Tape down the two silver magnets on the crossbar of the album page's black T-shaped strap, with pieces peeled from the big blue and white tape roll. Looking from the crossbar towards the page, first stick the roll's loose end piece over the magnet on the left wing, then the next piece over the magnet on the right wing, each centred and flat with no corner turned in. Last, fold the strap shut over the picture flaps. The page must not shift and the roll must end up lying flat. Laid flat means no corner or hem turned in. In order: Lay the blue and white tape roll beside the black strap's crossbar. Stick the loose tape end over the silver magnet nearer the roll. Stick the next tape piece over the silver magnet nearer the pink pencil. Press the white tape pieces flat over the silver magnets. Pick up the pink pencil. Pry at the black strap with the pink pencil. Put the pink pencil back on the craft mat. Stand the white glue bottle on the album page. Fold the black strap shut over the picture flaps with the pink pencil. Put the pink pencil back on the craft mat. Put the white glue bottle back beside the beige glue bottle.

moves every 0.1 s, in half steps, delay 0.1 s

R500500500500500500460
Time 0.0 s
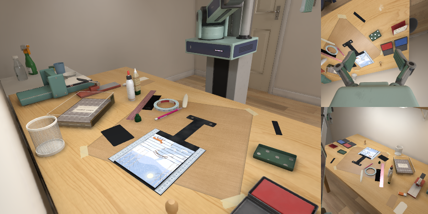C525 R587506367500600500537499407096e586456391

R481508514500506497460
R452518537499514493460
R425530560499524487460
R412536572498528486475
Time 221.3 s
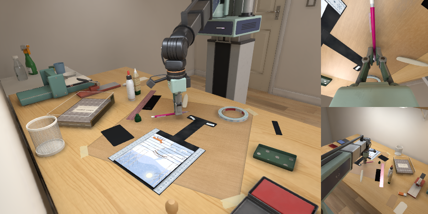C525 R511586423502600500477501597007e519523445

R488518559500432503500
R494524532
R496524511501486502500
R498518501
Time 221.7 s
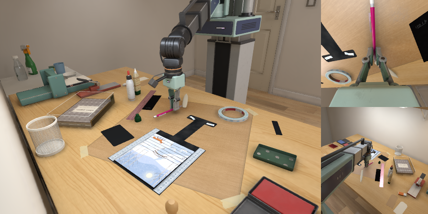C525 R509588434500600500439500579007e518524456

R500512500
hold
hold
hold
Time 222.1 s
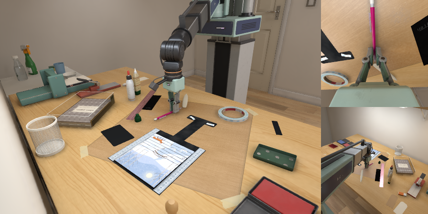C525 R508590434500600500437500578007e518526456

R500500500500500500518
hold
hold
hold
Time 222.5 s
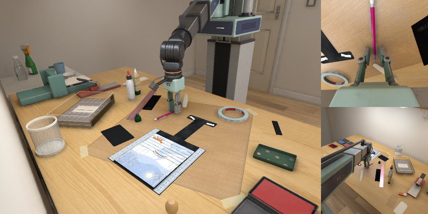C525 R509590434500600500437500578025e518526456

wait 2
R500476500500500500540
R497454500501504502540
R483444505511524506540
R467448511522548516540
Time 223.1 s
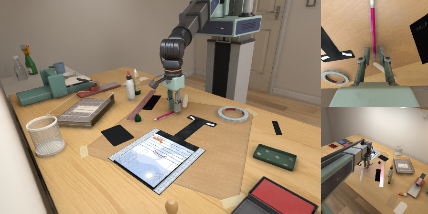C525 R508587434500600500438500578025e518524456

R454454514530568525530
R448458514530576532500
R447458515530578537500
R447462515527578540500
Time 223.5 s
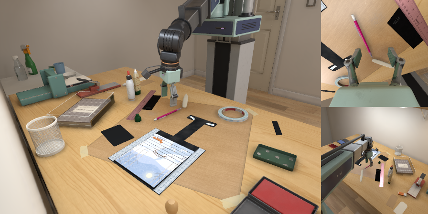C525 R502579436491598515466483593070e517518449

R447464515524578546500
R448466514521578551500
R449470515518576556500
R449472515516576561500
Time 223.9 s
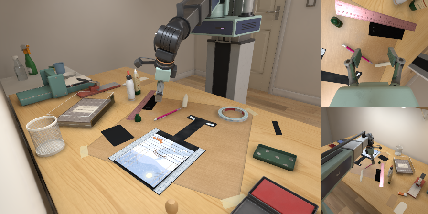C525 R493573438479591536516467593070e515516440

R448476516514574565500
R447476515511572570500
R448478514508570573500
R451480514505564573500
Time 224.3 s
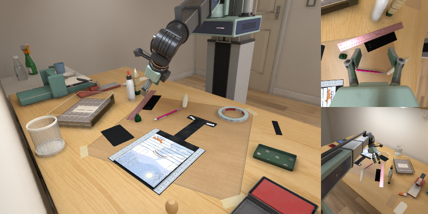C525 R484569441468578554563475573070e512519433

R465486509502546554500
hold
R494498502501510513500
R498500501
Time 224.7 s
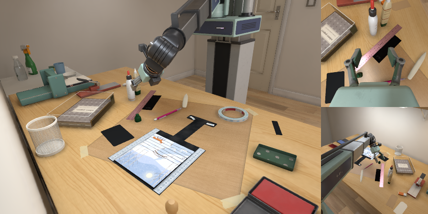C525 R478566443462565566586499551070e509523427

hold
hold
R487512522500496500483
R474526546500492500500
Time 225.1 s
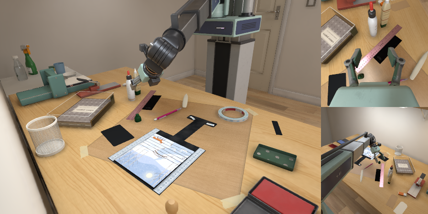C525 R478566443462564567587500549070e509524427

R462534565500488500500
R458536571500488500500
R458538571500488500500
R463536567500488500500
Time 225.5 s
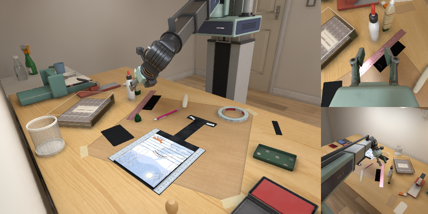C525 R473571451459564564584500554053e507528436

R473526548
R486514526
hold
hold
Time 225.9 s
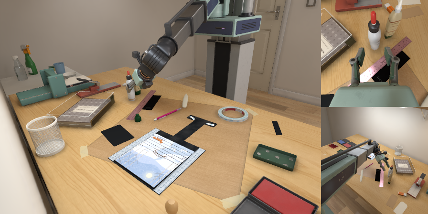C525 R468575460455564562581500558053e504532446

hold
R491506514
R481514527
R473520539
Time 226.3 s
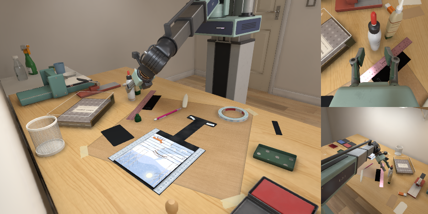C525 R467576461455564562581500558053e504532446

R470522539
R475518532
R481512527
R484510522
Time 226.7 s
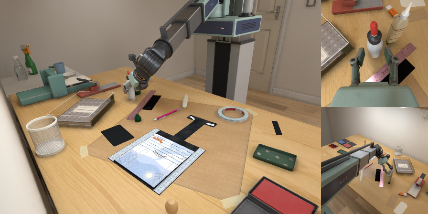C525 R462579468455564562581500558053e500535452

R487508519
R491506514
hold
hold
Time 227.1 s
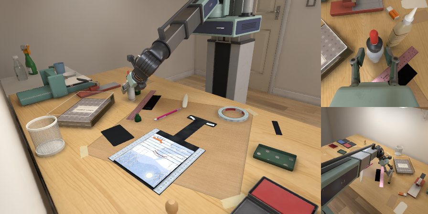C525 R460581470455564562581500558053e498536455

hold
hold
R500500500500500500479
hold
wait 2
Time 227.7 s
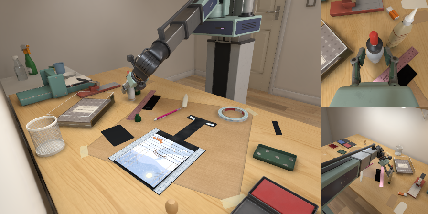C525 R460581471455564562581500558042e498536455

hold
hold
R500500500500500500497
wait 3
R502488499
R506476492
R517460474
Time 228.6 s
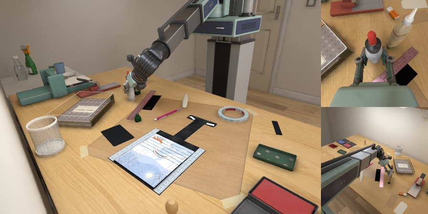C525 R460580471455564562581500558034e498536455

R532454451500498500500
R549462420500488500500
R559474395500476500500
R567484380500468500500
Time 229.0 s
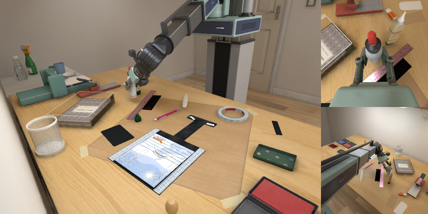C525 R465574464454564561580500560034e502530450

R571490374500464500500
R572492373500464500500
R569492373500464500500
R569494373500464500500
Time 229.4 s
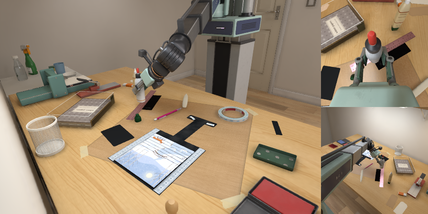C525 R476572444443564552567500574034e517528436

R569496373500464500500
R571498371500464500500
R571500371500464500500
R571502371500464500500
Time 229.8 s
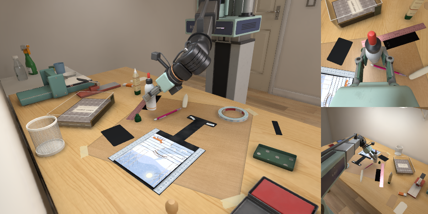C525 R488571422434564539551500586034e532528423

R572504373500462500500
R572504373499462498500
R572506373499464498500
R571506371500464500500
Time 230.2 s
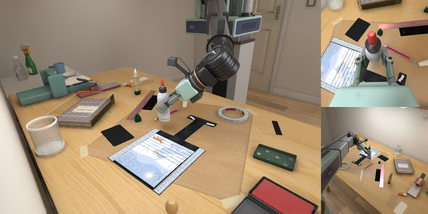C525 R500571401427564524532500595034e545529411

R571508371500464500500
R572510370500462500500
R569512378499466498500
R550520414500474500500
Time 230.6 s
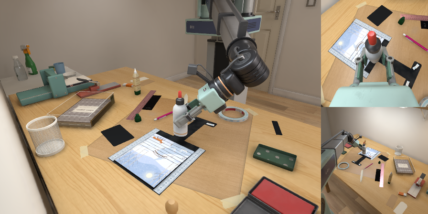C525 R511573380424564509511500599034e557530398

R526526454
R508530485
R500526497
R500518500
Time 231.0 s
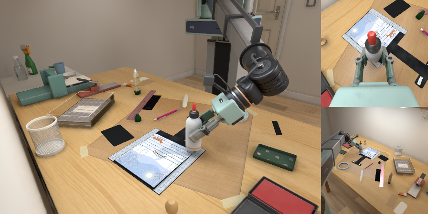C525 R518576369423564501500499600034e563534392

hold
hold
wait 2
R500500500
R500502500
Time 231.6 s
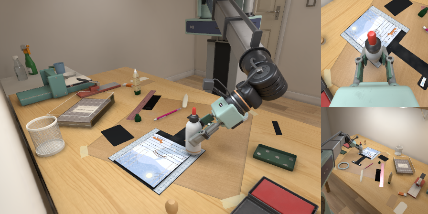C525 R518579369423564500500500600034e563536392

R500504500
R500504500
R500504500
R500504500
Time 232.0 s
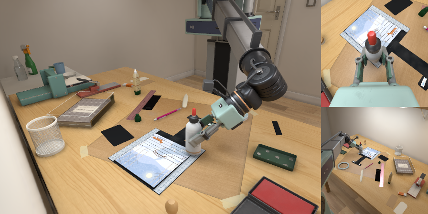C525 R518579369423564500500500600034e563536392

R500504500
R500504500
R500504500
R500504500
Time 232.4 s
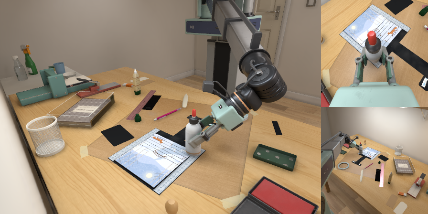C525 R518580369423564500500500600034e563537392

hold
R500500500
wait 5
R500500500500500500521
hold
hold
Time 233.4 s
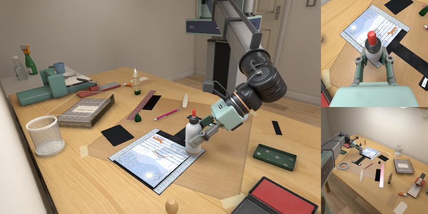C525 R518580369423564500500500600036e563537392

hold
hold
hold
hold
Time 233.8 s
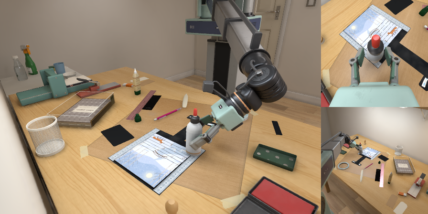C525 R518580369423564500500500600055e563537392

hold
R524498500
R551494501
R579486508
R595480520499500498500
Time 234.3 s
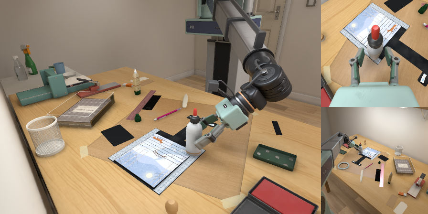C525 R522580369423564500500500600055e566537392

R596478546500498494500
R590480573499492487500
R561488609500484479500
R528494635502476469500
